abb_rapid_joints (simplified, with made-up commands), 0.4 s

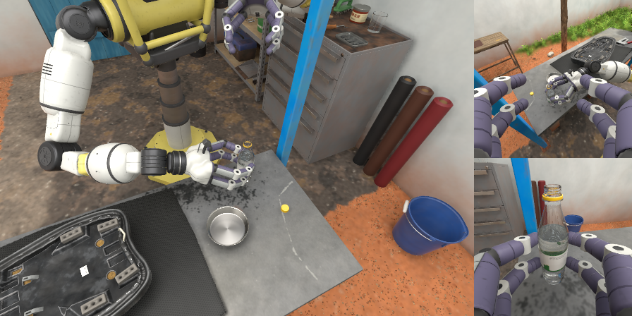R joints 24 37 -26 108 -95 49 -130, 752 -132 108, 42 85 -31, 90 -44 0, 49, tips 29 -37 234, 29 38 234, -29 38 234, -29 -37 234. L joints 83 42 -51 138 -113 71 -53, 583 28 476, 56 -69 -47, -81 -58 -12, 109, tips 29 67 234, 29 -68 234, -29 -68 234, -29 67 234. Torso joints 411. Camera 1187 -604 868, -47 47 -75, 67 74 4
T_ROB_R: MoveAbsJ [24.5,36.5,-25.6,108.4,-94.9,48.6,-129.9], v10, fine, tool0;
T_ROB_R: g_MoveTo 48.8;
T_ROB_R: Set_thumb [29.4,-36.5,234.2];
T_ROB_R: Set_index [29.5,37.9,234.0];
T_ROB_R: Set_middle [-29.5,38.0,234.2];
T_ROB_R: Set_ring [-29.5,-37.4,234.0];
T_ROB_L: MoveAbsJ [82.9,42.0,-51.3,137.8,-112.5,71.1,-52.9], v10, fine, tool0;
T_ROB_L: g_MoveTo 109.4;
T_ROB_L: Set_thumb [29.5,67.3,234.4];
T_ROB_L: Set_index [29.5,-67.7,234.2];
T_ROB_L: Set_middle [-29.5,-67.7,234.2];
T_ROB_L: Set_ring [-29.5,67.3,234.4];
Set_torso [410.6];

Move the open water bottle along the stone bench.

T_ROB_R: MoveAbsJ [19.4,39.1,-23.4,112.7,-99.2,44.3,-125.2], v100, fine, tool0;
T_ROB_R: g_MoveTo 33.9;
T_ROB_R: Set_thumb [29.5,-23.3,230.1];
T_ROB_R: Set_index [29.5,20.9,229.4];
T_ROB_R: Set_middle [-29.5,19.8,228.9];
T_ROB_R: Set_ring [-29.5,-21.4,229.5];
T_ROB_L: MoveAbsJ [83.0,41.9,-51.4,137.8,-112.5,71.3,-52.8], v10, fine, tool0;
T_ROB_L: g_MoveTo 109.7;
T_ROB_L: Set_thumb [29.5,67.6,234.4];
T_ROB_L: Set_index [29.5,-68.2,234.2];
T_ROB_L: Set_middle [-29.5,-68.2,234.2];
T_ROB_L: Set_ring [-29.5,68.0,234.2];
